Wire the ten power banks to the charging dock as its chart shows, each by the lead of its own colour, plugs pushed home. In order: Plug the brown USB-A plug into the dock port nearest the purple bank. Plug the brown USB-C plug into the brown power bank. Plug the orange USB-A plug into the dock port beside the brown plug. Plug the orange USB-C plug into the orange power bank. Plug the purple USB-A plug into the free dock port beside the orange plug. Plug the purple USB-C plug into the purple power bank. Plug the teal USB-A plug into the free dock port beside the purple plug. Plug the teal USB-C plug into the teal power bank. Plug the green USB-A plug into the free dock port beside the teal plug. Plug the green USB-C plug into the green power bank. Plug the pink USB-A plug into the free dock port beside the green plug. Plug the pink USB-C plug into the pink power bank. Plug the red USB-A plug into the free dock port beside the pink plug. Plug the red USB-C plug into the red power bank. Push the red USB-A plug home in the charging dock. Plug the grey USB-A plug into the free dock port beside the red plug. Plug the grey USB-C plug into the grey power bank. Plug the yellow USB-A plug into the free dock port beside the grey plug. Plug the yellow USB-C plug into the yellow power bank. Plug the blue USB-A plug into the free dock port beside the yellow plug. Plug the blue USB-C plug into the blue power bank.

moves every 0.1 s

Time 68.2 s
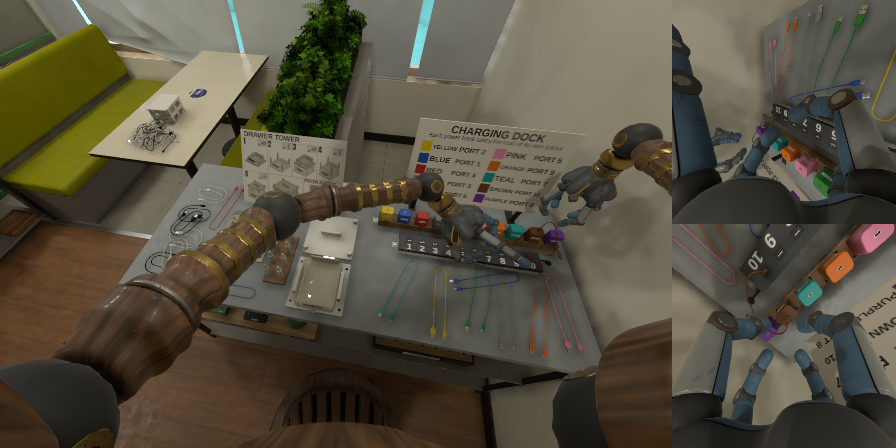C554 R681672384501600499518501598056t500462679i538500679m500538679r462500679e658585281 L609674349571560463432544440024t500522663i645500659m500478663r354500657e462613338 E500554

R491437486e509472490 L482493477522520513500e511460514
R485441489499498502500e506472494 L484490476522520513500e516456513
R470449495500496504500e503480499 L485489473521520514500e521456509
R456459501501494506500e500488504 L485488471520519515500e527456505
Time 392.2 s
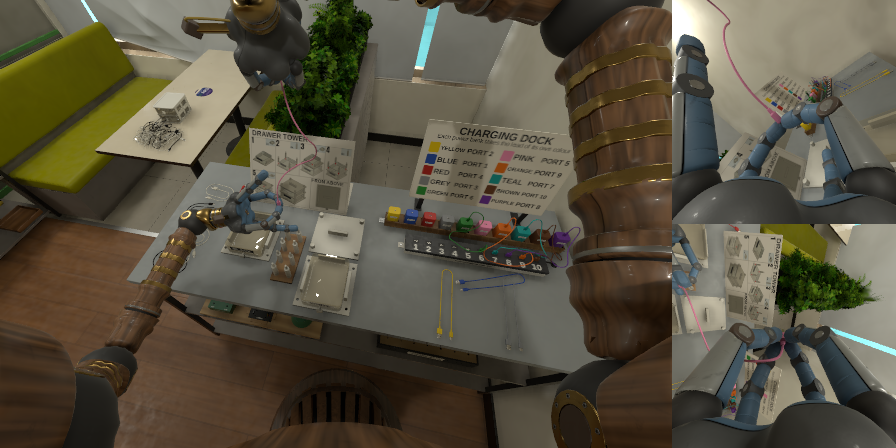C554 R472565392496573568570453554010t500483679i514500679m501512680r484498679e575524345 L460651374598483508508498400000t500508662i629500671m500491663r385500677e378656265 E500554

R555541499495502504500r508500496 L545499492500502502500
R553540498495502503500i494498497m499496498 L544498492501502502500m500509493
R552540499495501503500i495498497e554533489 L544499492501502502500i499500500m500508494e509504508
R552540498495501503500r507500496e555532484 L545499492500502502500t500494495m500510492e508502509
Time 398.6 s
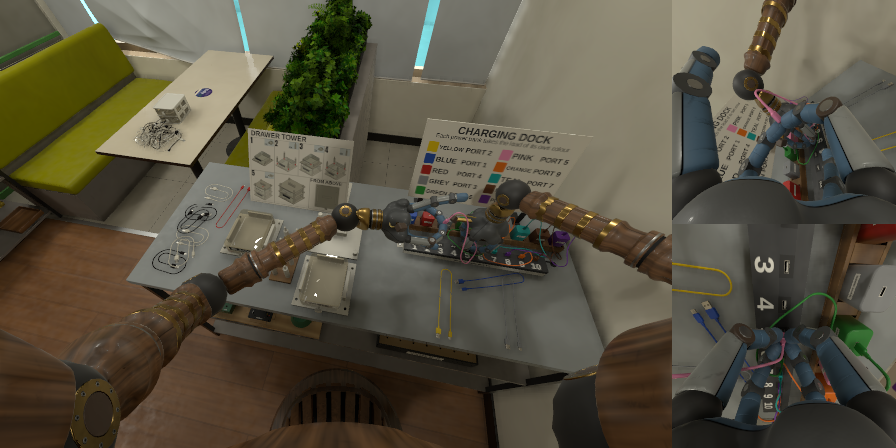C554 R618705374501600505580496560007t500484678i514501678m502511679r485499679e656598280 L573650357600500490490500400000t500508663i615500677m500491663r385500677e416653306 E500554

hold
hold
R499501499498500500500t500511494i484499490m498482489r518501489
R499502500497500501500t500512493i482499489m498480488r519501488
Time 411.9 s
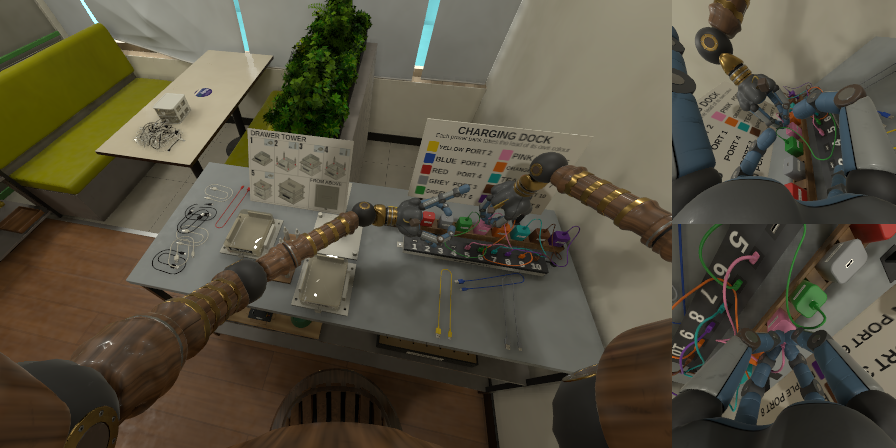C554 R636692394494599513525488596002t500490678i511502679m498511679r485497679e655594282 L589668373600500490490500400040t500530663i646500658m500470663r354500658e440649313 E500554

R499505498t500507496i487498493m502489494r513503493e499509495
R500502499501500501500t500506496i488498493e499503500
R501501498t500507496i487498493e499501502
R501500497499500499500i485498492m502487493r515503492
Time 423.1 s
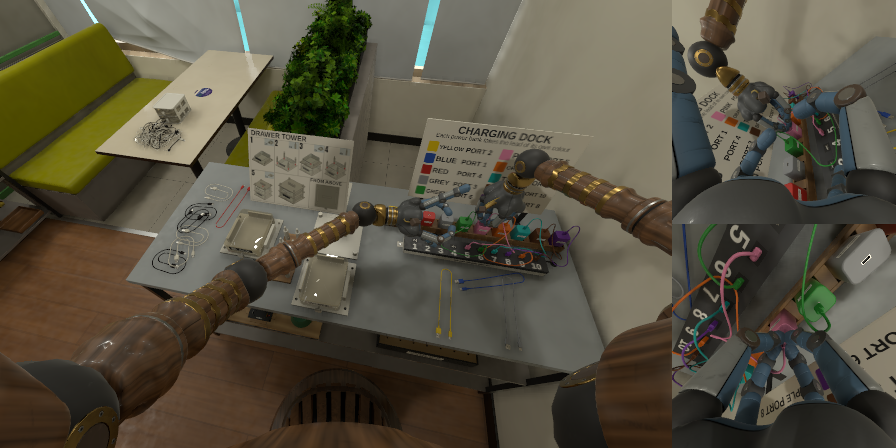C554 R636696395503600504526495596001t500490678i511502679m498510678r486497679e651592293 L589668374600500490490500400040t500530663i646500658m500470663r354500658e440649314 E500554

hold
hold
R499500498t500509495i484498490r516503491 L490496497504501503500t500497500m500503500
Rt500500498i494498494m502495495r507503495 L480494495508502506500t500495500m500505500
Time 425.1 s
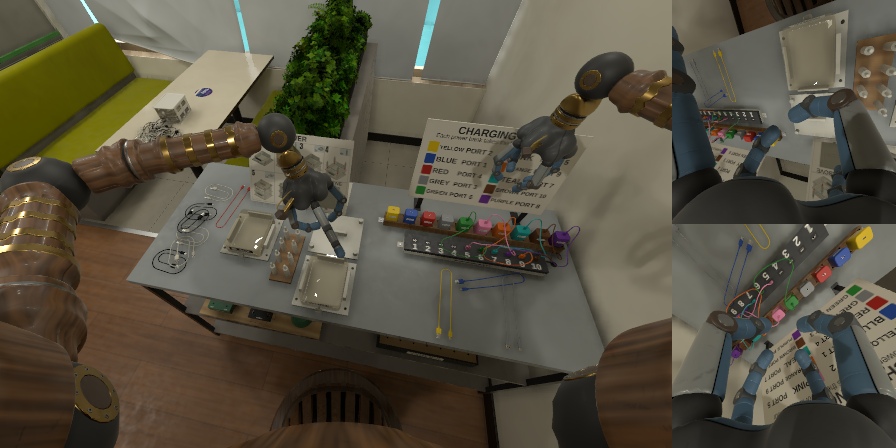C554 R621630386494600504513496599056t500462679i538500679m500538679r462500679e660559283 L485651358531593479409522464024t500521662i646500657m500478663r354500658e369585329 E500554

R457448494500488510500 L438489501493525514500e500469506
R457447494501488510500 L439490502490526513500e505475508
R457448494501487510500 L443491503488527511500e510473511
R457448494501487510500 L448491504487526508500e511474511
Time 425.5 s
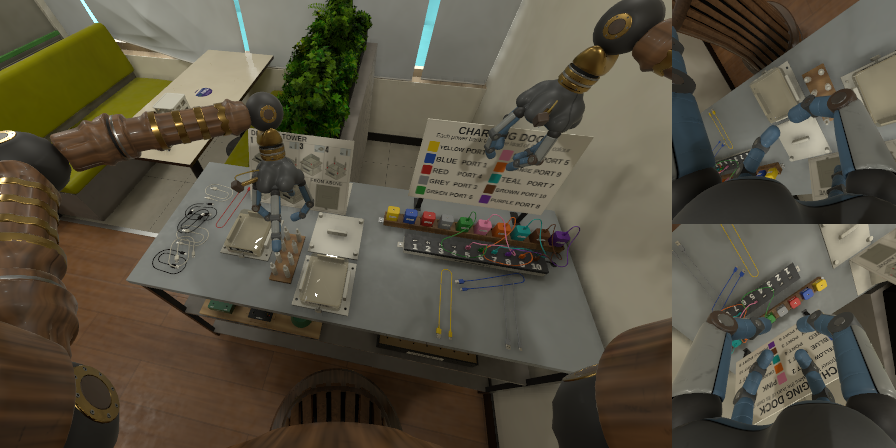C554 R603607383480598504495495600056t500462679i538500679m500538679r462500679e659553285 L459647359504591460400504500024t500521662i646500657m500478663r354500658e369573330 E500554

R456448495502488510500 L458492503489521506500
R456448495502488510500 L471495502492515505500e510488508
R456447495502488510500e490491518 L483496501495509503500e511487508
R456448494503488510500e489490519 L493497500498504502500
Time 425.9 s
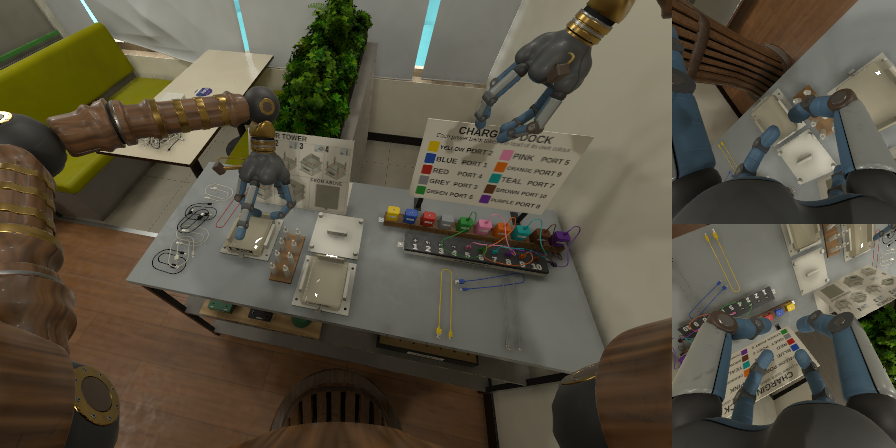C554 R584584381466594503478489597056t500462679i538500679m500538679r462500679e656548290 L448645360492586450402501518024t500521662i646500657m500478663r354500658e371567332 E500554

R456448494504488511500e489492519 L498499499
R456448494504488511500e487494522
R457448494504489510500e486493522
R456448494505489510500e485492522
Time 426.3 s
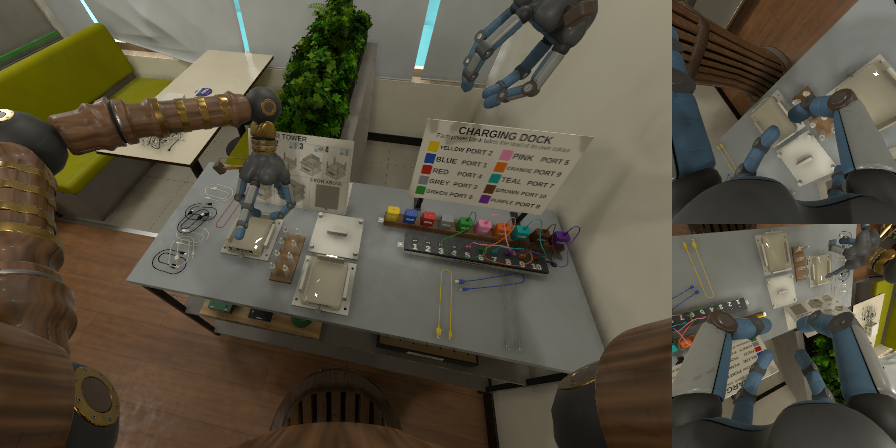C554 R568565379455589502466481592056t500462679i538500679m500538679r462500679e652543297 L448645360490586451402500519024t500521662i646500657m500478663r354500658e372566333 E500554

R455447494506489511500e483492524
R456448494506489511500e482494525
R457448495506489511500e481492524
R456448495506490511500e479489524
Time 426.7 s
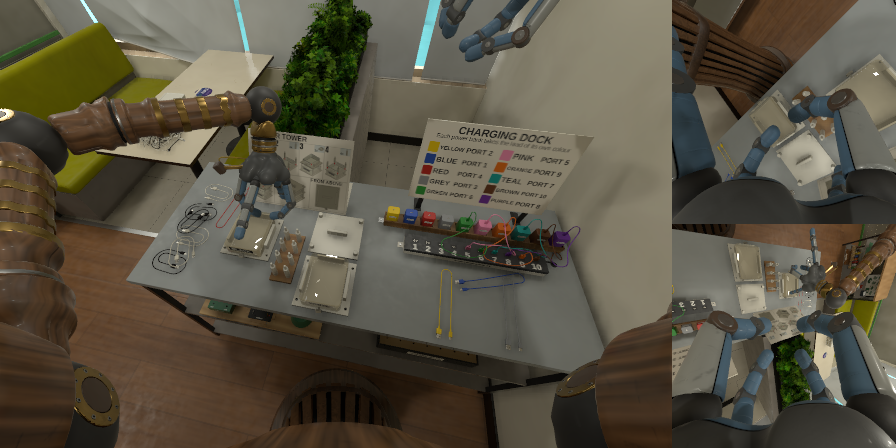C554 R547539377440580501454465582056t500462679i538500679m500538679r462500679e645538305 L448645360490586451402500519024t500521662i646500657m500478663r354500658e372566333 E500554

R457449494507490510500
R458451494507491510500
R465459495506493509500e480493520
R475471496504495507500e485494514
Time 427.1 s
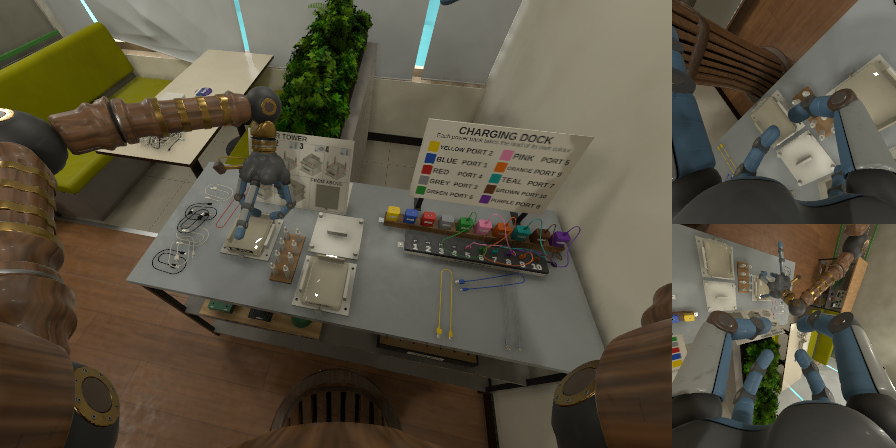C554 R531520375431573500450452572056t500462679i538500679m500538679r462500679e637533313 L448645360490586451402500519024t500521662i646500657m500478663r354500658e372566333 E500554

R486483497502497504500
hold
hold
R500499499501500501500
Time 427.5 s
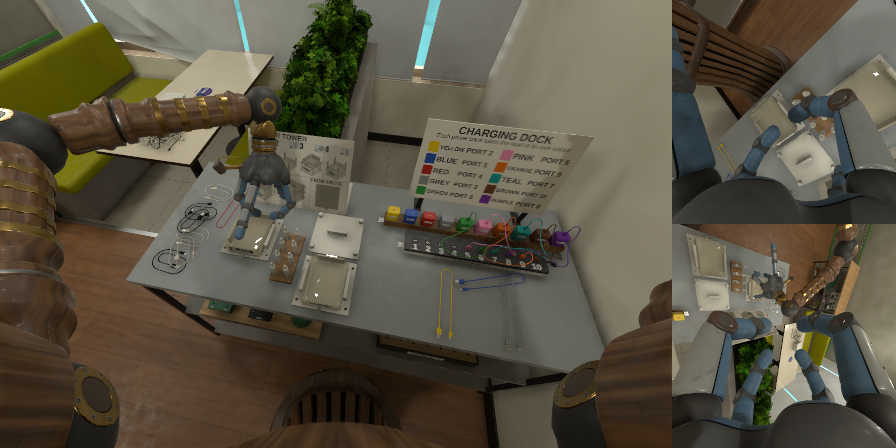C554 R529518375430571500450451571056t500462679i538500679m500538679r462500679e635532315 L448645360490586451402500519024t500521662i646500657m500478663r354500658e372566333 E500554

hold
hold
L500500498
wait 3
B501503500
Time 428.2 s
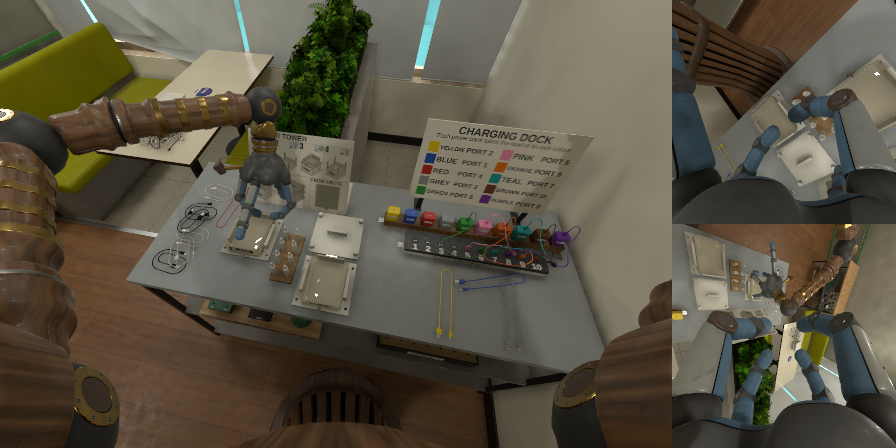C554 R529517375429571500450450571056t500462679i538500679m500538679r462500679e635532315 L448645359490586451402500519024t500521662i646500657m500478663r354500658e372566333 E500554

B502511500
B505522500
B507532499
L493501500500500499500 B509541499
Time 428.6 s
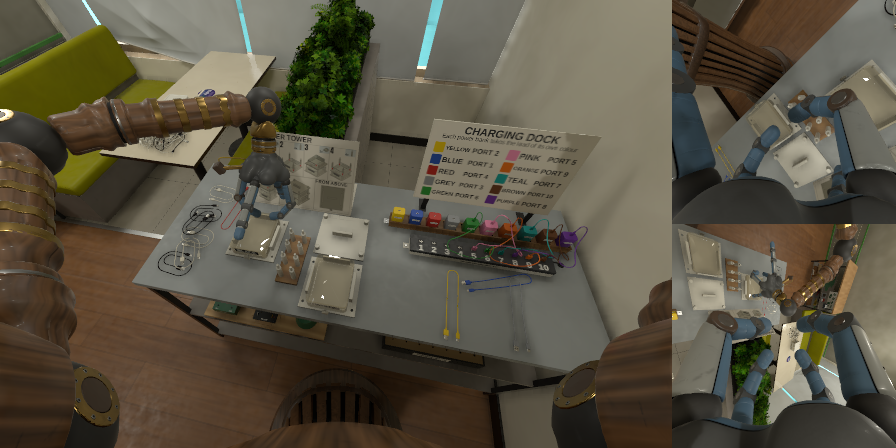C554 R528517375429570500450450570056t500462679i538500679m500538679r462500679e632532316 L447645360490587451402499519024t500521662i646500657m500478663r354500658e369566333 E500554

B511549500
B513555499
B514559499
B514561499
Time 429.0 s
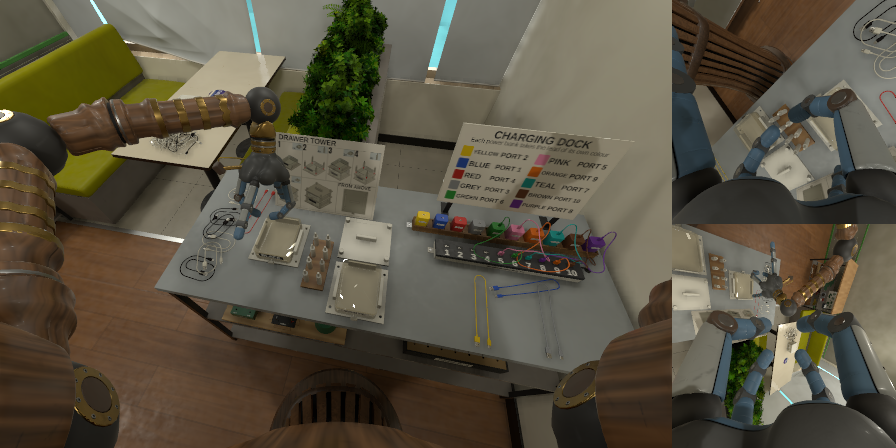C554 R528517375429571500450450571056t500462679i538500679m500538679r462500679e635532315 L448645360491587451402500519024t500521662i646500657m500478663r354500658e372566333 E500554

B514562499
B513560498
B513557499
B512552500
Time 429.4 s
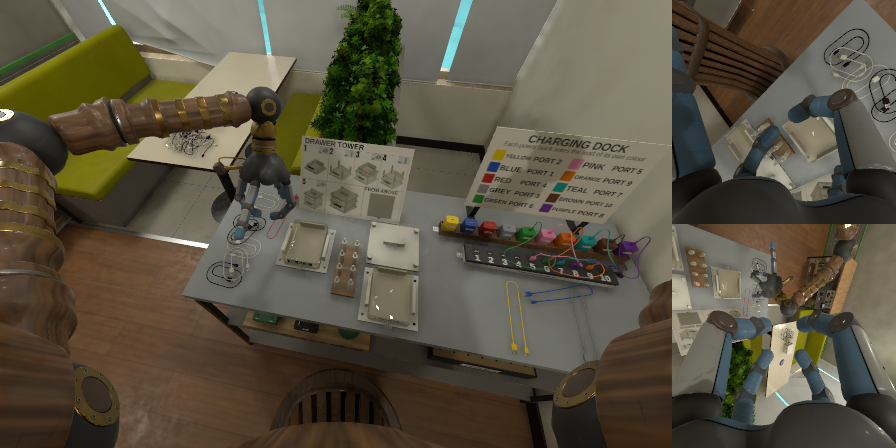C554 R529517375429571500450450571056t500462679i538500679m500538679r462500679e635532315 L448645359491587451402500519024t500521662i646500657m500478663r354500658e372566333 E500554

B510545500
B508536499
B506527499
B504517500
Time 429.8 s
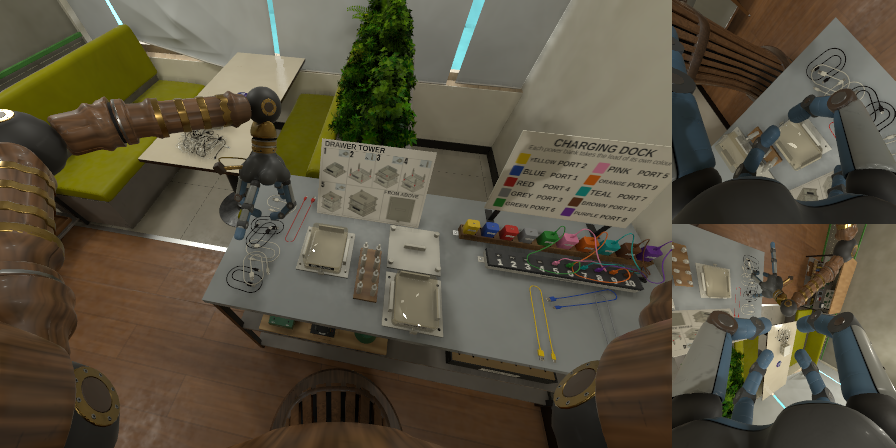C554 R529517375430571500450450571056t500462679i538500679m500538679r462500679e637532314 L449645359491587451402501519024t500521662i646500657m500478663r354500658e374566332 E500554

hold
hold
L502500498 B500500500
L501507498
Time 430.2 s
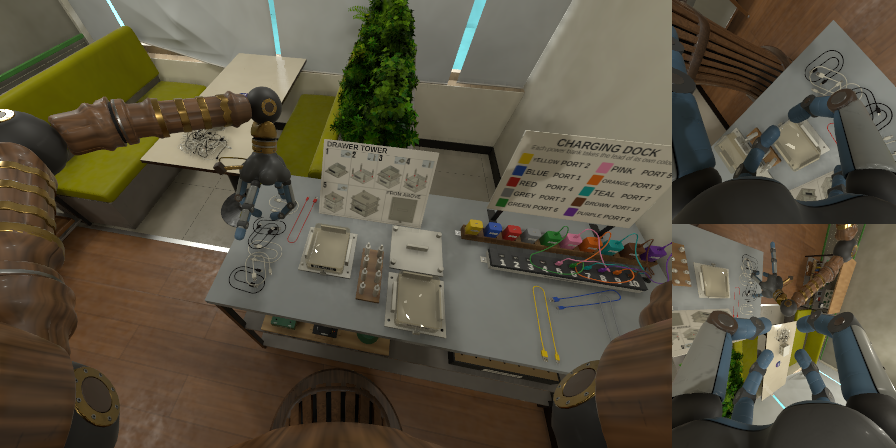C554 R529517375429571500450450571056t500462679i538500679m500538679r462500679e635532315 L448645359491587451402500519024t500521662i646500657m500478663r354500658e371566333 E500554

L498517499
L498531499
L500542498e507522503
L502547497e510525504
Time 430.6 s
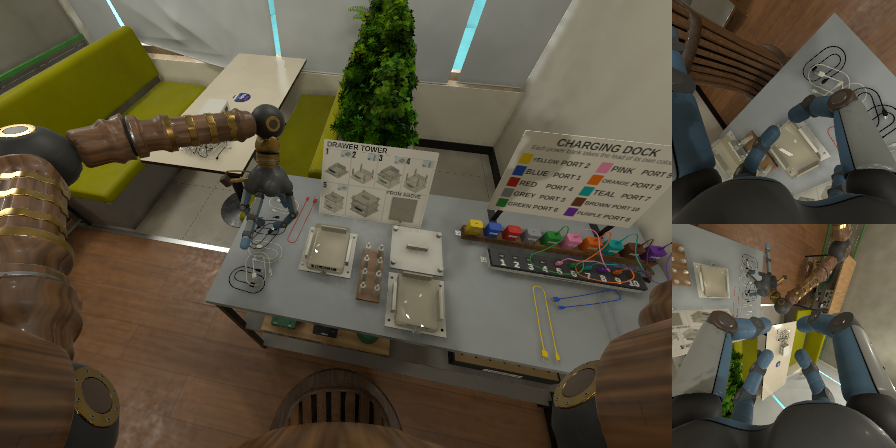C554 R529517375429571500450450571056t500462679i538500679m500538679r462500679e635532315 L449658359491586450402500519024t500521662i646500657m500478663r354500658e374573333 E500554

L503548497e509527502
L503548496e509528501
L502544497e510526501
L501533498e509520501
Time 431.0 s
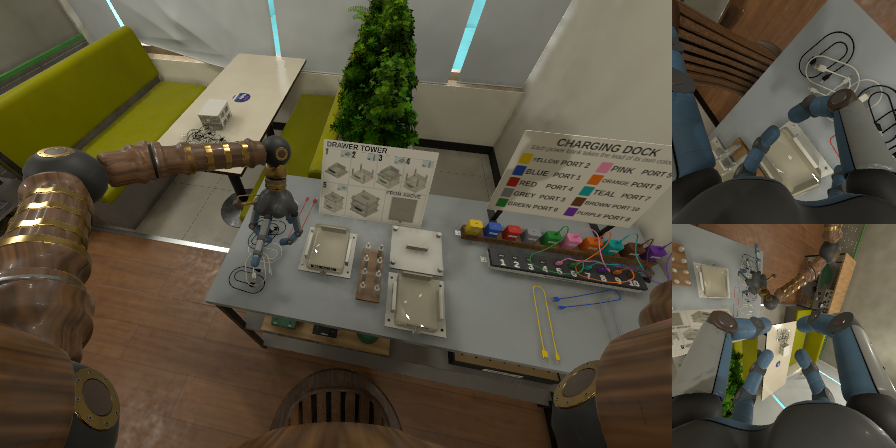C554 R529517375429571500450450571056t500462679i538500679m500538679r462500679e635532315 L450679358490586450402500519024t500521662i646500657m500478663r354500658e377585334 E500554

L500522498e506512501
L499510498e504507501
hold
L500499499
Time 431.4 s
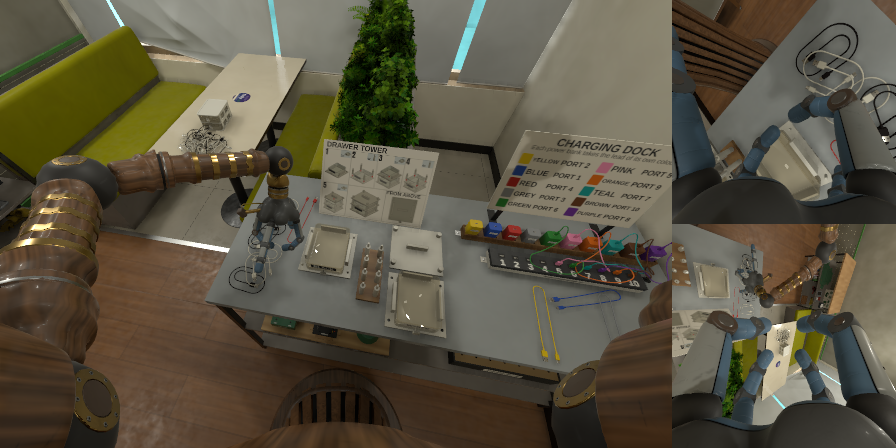C554 R529517375429571500450450571056t500462679i538500679m500538679r462500679e635532315 L450685358490586450402500519024t500521662i646500657m500478663r354500658e378588333 E500554

hold
hold
hold
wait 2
L498510499
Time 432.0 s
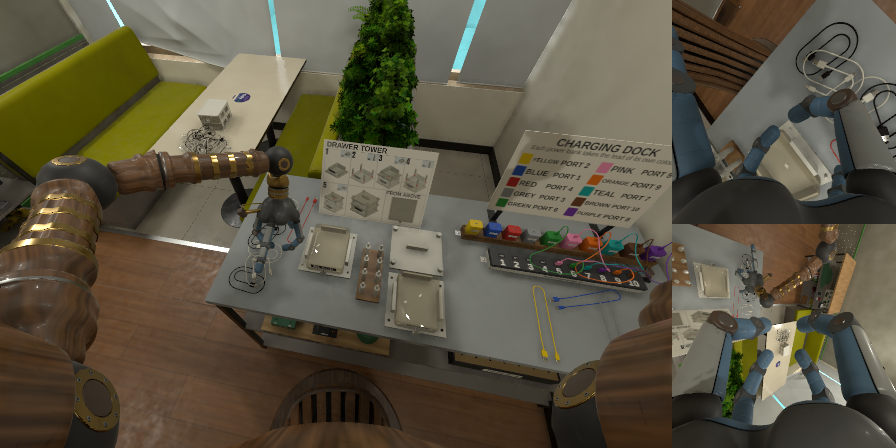C554 R529518375429571500450450571056t500462679i538500679m500538679r462500679e635532315 L450685358491587451402500519024t500521662i646500657m500478663r354500658e378588333 E500554

L497522499
L497530499
L498531499e510516501
L500525499
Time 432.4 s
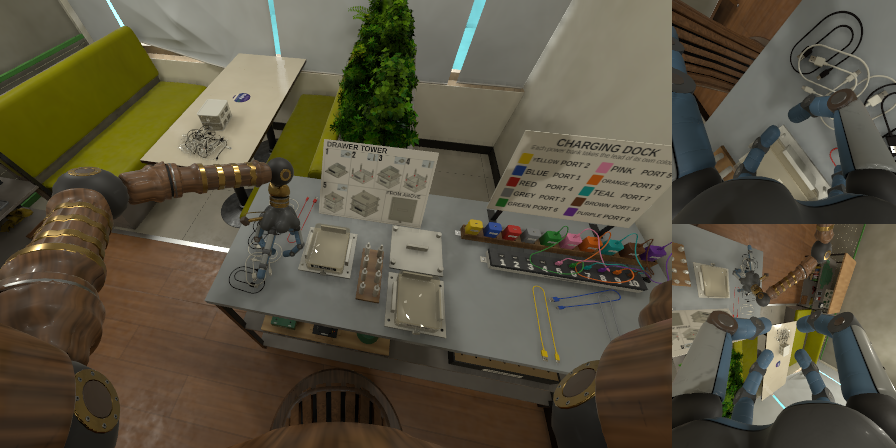C554 R529518375429571500450450571056t500462679i538500679m500538679r462500679e635532315 L449697358491586450402500519024t500521662i646500657m500478663r354500658e380595333 E500554

L500518499
L499510498
L499504495
L498501489501500500500
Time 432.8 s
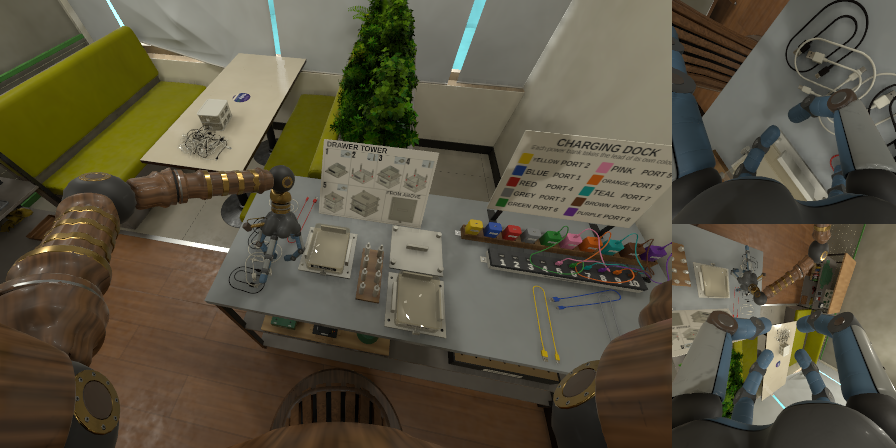C554 R529517375429571500450450571056t500462679i538500679m500538679r462500679e635532315 L449702358491586451402500519024t500521662i646500657m500478663r354500658e381598332 E500554

L497500483
L497500480
L497500479e492499495
L497499479
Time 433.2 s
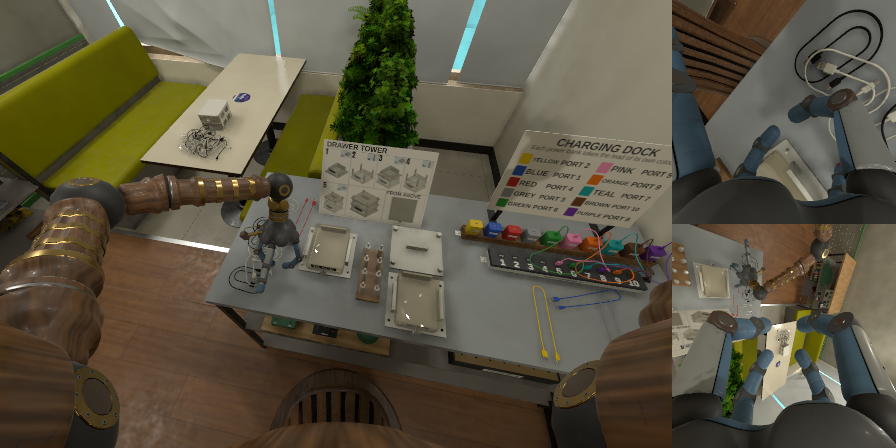C554 R529517375429571500450450571056t500462679i538500679m500538679r462500679e635532315 L448703350490587451402500519024t500521662i646500657m500478663r354500657e377598330 E500554

L496499479
L496499479
L497499479
L497500479
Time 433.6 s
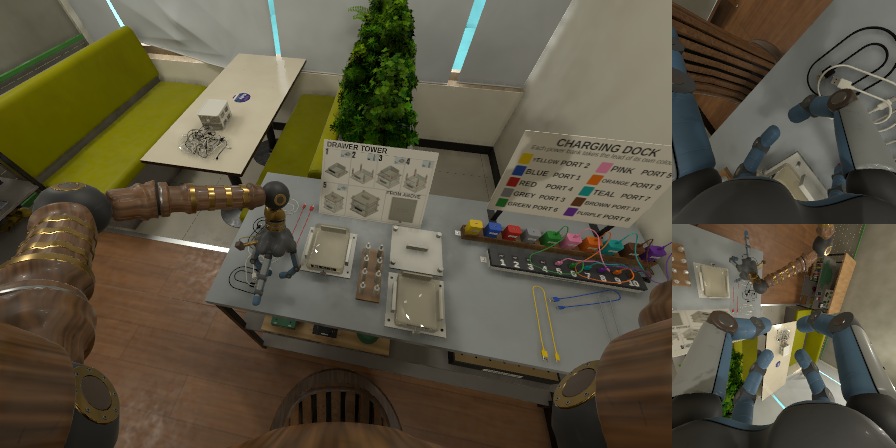C554 R529518375429571500450450571056t500462679i538500679m500538679r462500679e635532315 L446703341490587452402500519024t500521662i646500657m500478663r354500657e372598326 E500554

L497500479
L496499479e493499495
L497499479e494498496
L497499479
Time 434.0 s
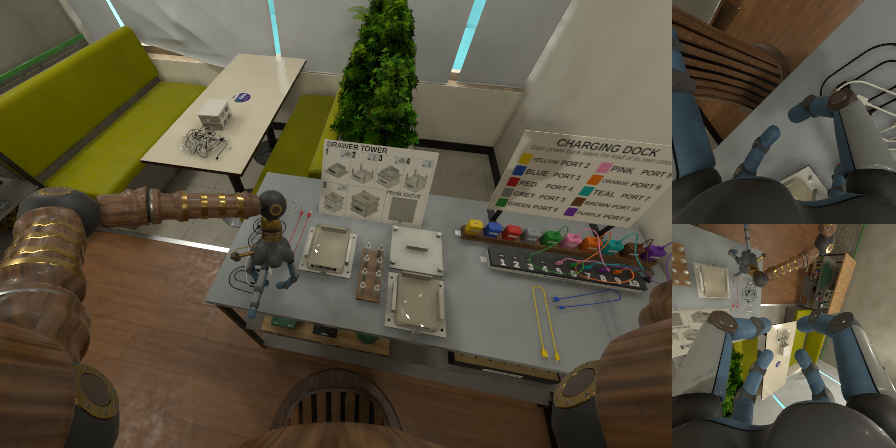C554 R529517375429571500450450571056t500462679i538500679m500538679r462500679e635532315 L445703332490587452402500519024t500521662i646500657m500478663r354500657e368598323 E500554

L497500480
L497499482
L497497486
L498490492
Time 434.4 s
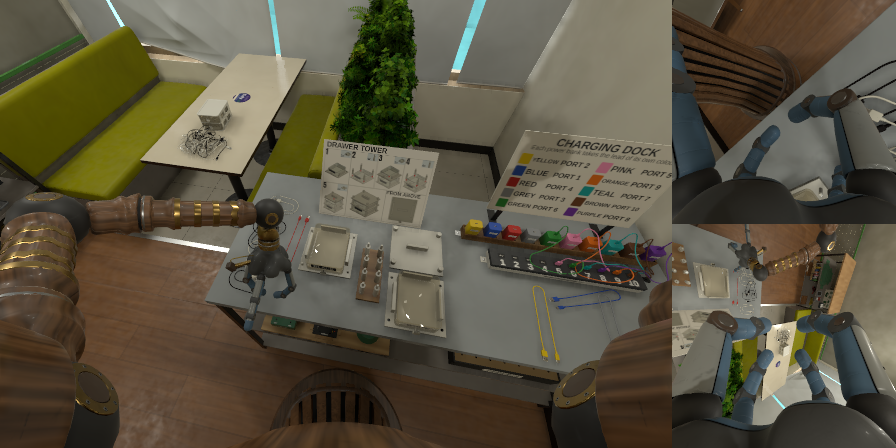C554 R529518375429571500450450571056t500462679i538500679m500538679r462500679e635532315 L444702325491587451402500519024t500521662i646500657m500478663r354500657e364598320 E500554

L500483499
L501475503500500500500
L503473508501500500500e500483507
L507483523504500499500e507487511
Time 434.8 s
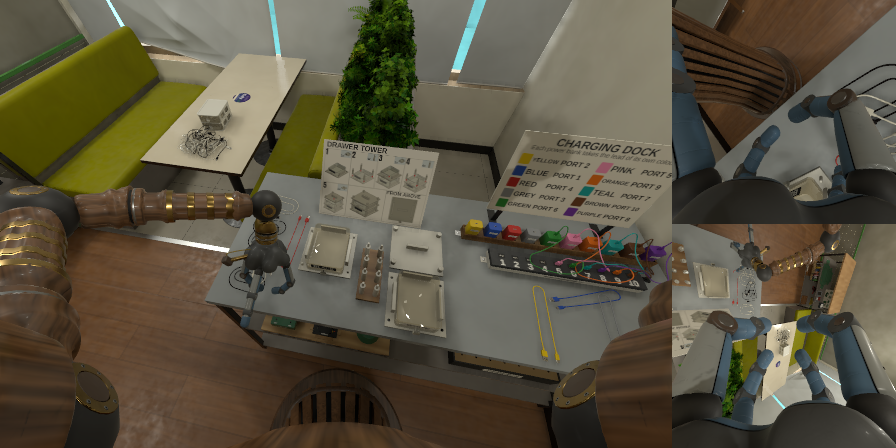C554 R529518375429571500450450571056t500462679i538500679m500538679r462500679e635532315 L444694326491587452402500519024t500521662i646500657m500478663r354500657e363593321 E500554

L511496540507501499500e514496514
L513504548508501498500e519500516
L513506552508500498500e521500517
L513506553509500498500e521501516
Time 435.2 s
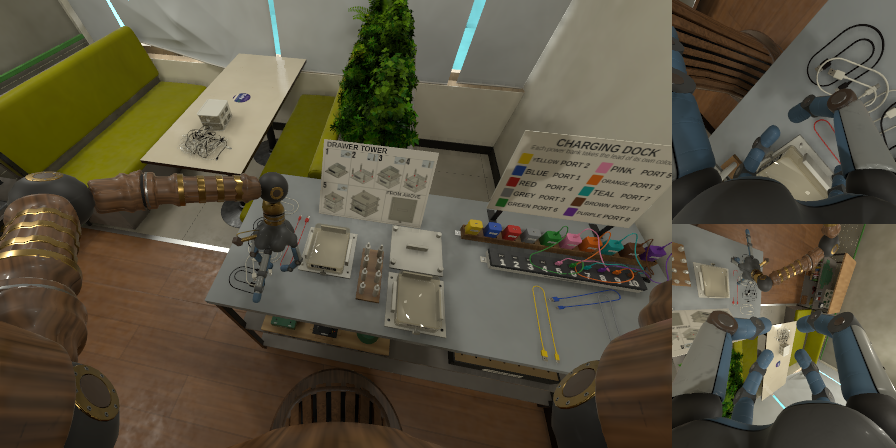C554 R529518375429571500450450571056t500462679i538500679m500538679r462500679e635532315 L450693347492592462402500519024t500521662i646500657m500478663r354500657e370591327 E500554

L514507552510501498500e522503515
L514507552511501498500e523503515
L514507552511500498500e524503515
L513506552510500498500e524503514
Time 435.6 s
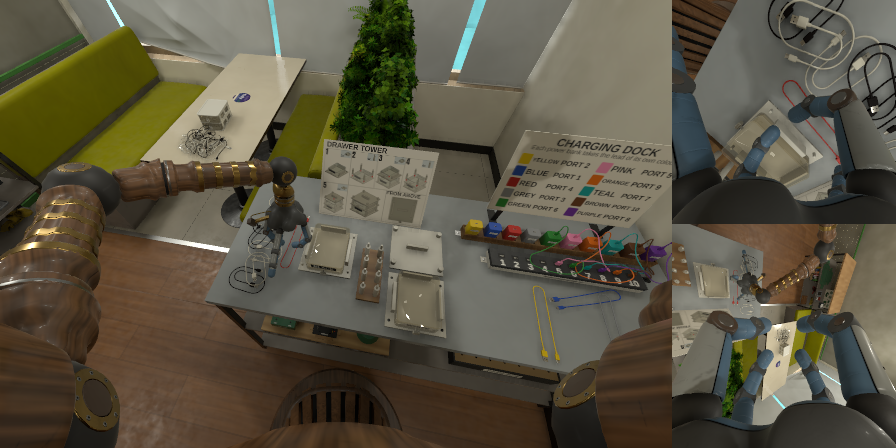C554 R529517375429571500450450571056t500462679i538500679m500538679r462500679e635532315 L456696371495596474402500520024t500521662i646500657m500478663r354500657e379592333 E500554

L513506552510501498500e525504513
L513507552511501498500e526504513
L514507553511500498500e527504512
L513506553511500498500e529505512
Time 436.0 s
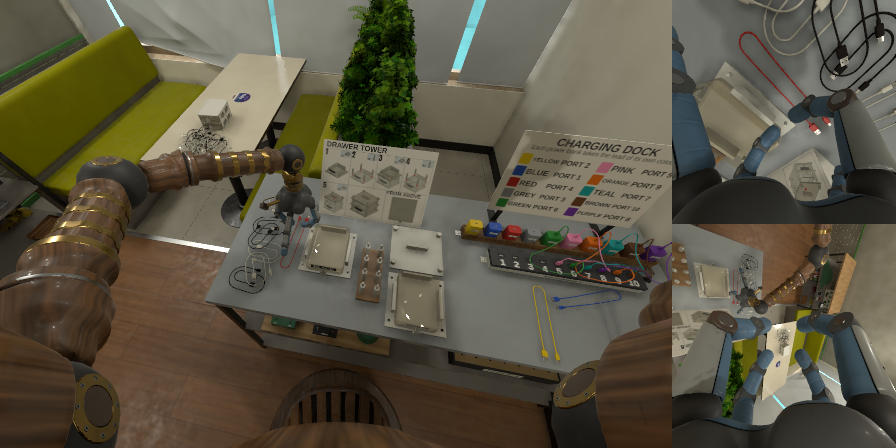C554 R529517375429571500450450571056t500462679i538500679m500538679r462500679e635532315 L463699394497599487402500521024t500521662i646500657m500478663r354500657e390593339 E500554

L513506551510501498500e530507510
L511506542509501498500e527506509
L508505530508500499500
L503502516
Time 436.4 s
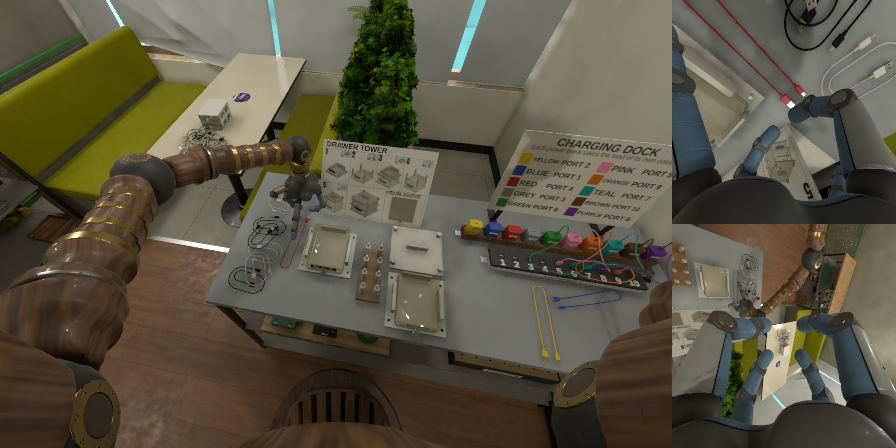C554 R529517375429571500450450571056t500462679i538500679m500538679r462500679e635532315 L467702412499600497402500522024t500521662i646500657m500478663r354500657e401594342 E500554

hold
hold
hold
hold
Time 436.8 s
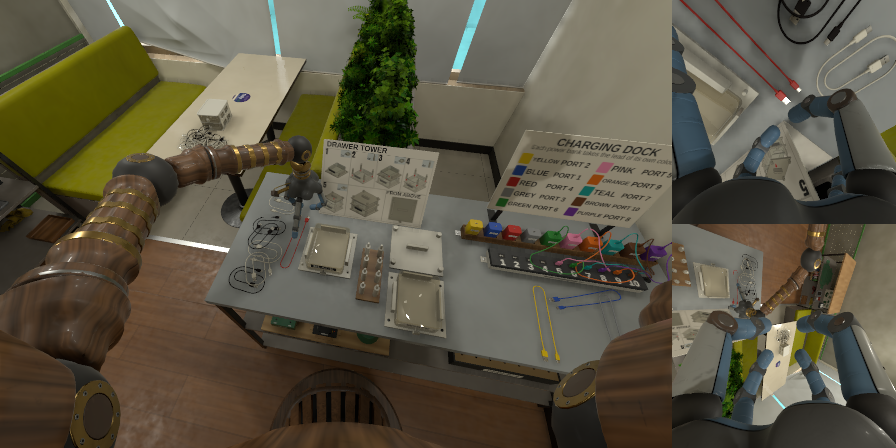C554 R529517375429571500450450570056t500462679i538500679m500538679r462500679e635532315 L468702415500600500402500522024t500521662i646500657m500478663r354500657e401595343 E500554

hold
hold
L499505499
L499512500500501500500
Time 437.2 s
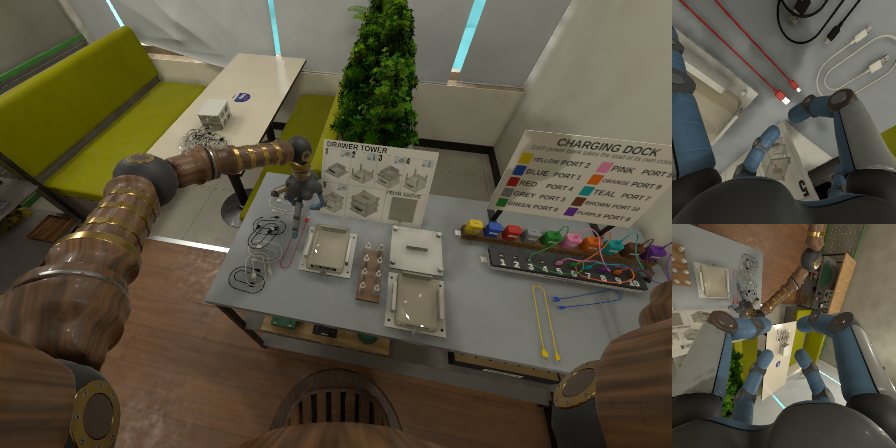C554 R529517375429571500450450571056t500462679i538500679m500538679r462500679e635532315 L468703415500600500402500522024t500521662i646500657m500478663r354500657e401595343 E500554

L499521500
L499525500500501500500
L498525499
L498522500501501499500
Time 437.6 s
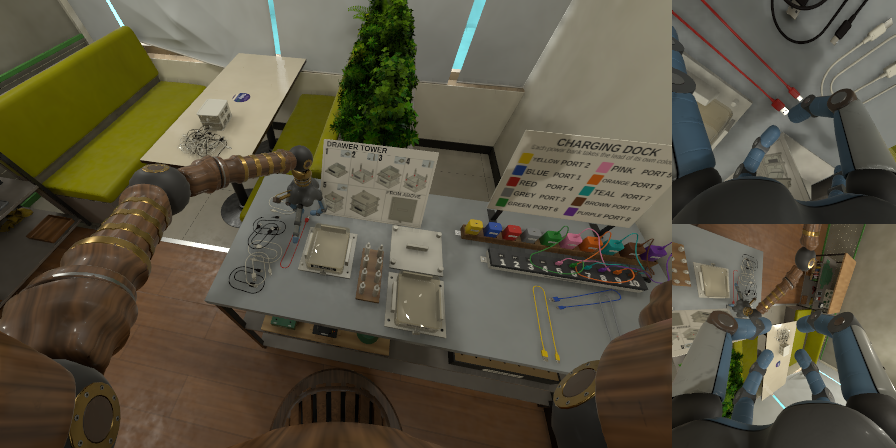C554 R529517375429571500450450571056t500462679i538500679m500538679r462500679e635532315 L467713416499600499403500523024t500521662i646500657m500478663r354500657e406602342 E500554

L500517499e511509499
L500511498501500500500
L499506498
L499504498
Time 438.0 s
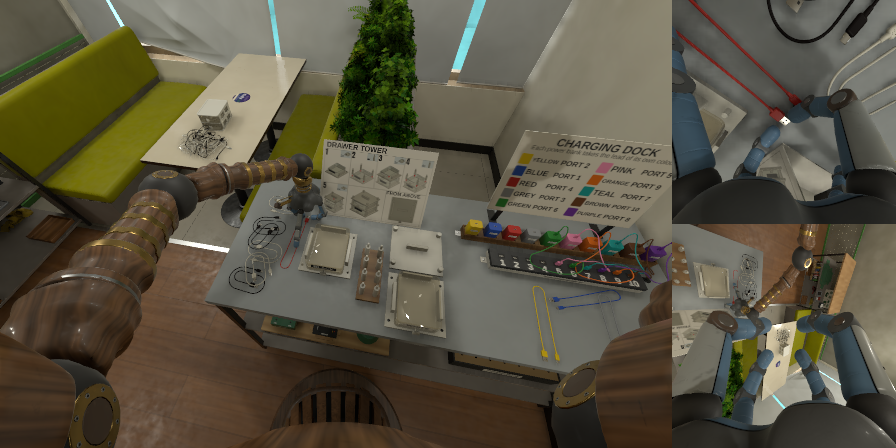C554 R529518375429571500450450571056t500462679i538500679m500538679r462500679e635532315 L468720416500600500403500524023t500521662i646500657m500478663r354500657e408605341 E500554

L499502499t500501501
Lt500502502
hold
Lt500503503
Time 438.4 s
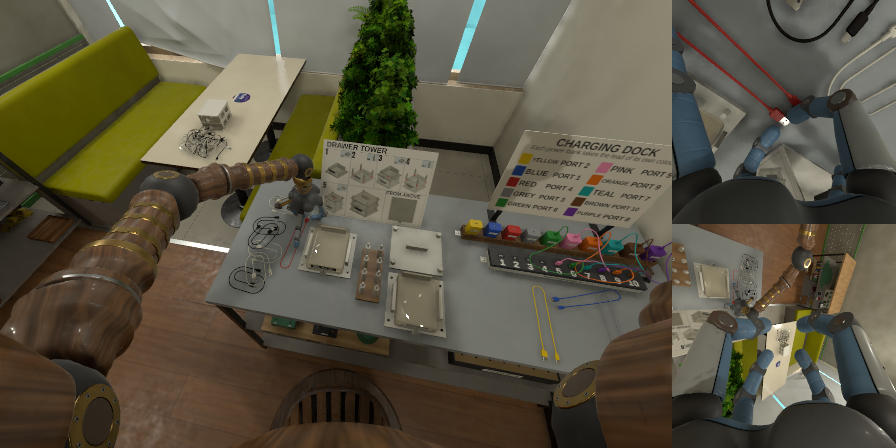C554 R529518375429571500450450571056t500462679i538500679m500538679r462500679e635532315 L468720416500600500403500524022t500520661i646500657m500478663r354500657e408605341 E500554

hold
hold
Lt500503503
Lt500497502m500505500
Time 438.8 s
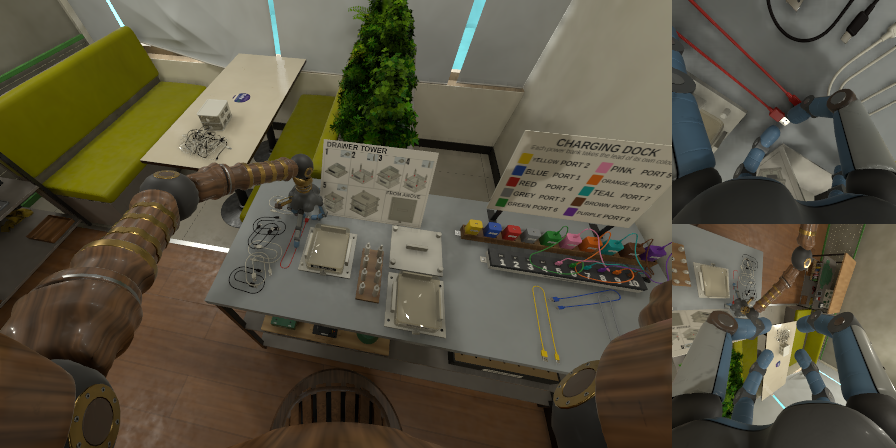C554 R529518375429571500450450571056t500462679i538500679m500538679r462500679e635532315 L468720416500600500403500524023t500521662i646500657m500478663r354500657e408605341 E500554

Lt500497501
Lt500496501m500505500
Lt500496501m500505500
Lt500496501m500505500
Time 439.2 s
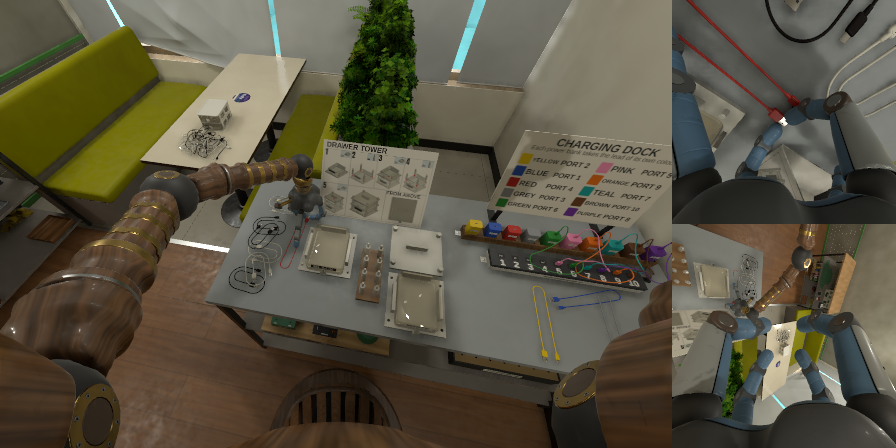C554 R529518375429571500450450571056t500462679i538500679m500538679r462500679e635532315 L468720416500600500403500524012t500515662i646500657m500483663r354500657e408605341 E500554

Lt500496501m500505500
Lt500495500m500506499
Lt500499499i499500501m500503498
Lt500498497i496500504m500506495r504500504
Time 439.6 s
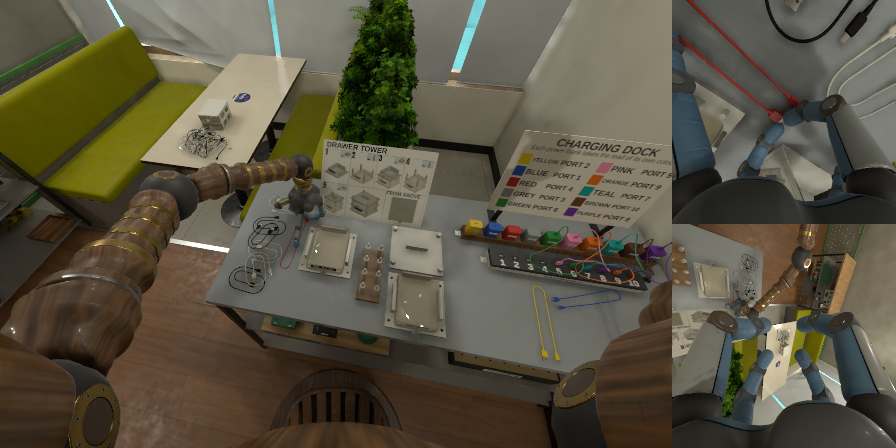C554 R529518375429571500450450571056t500462679i538500679m500538679r462500679e635532315 L468720416500600500403500524006t500512663i646500657m500487664r354500657e408605341 E500554

Li494500505r507500506
Lt500496498m500506496
Li496500503
Li495500504r504500503
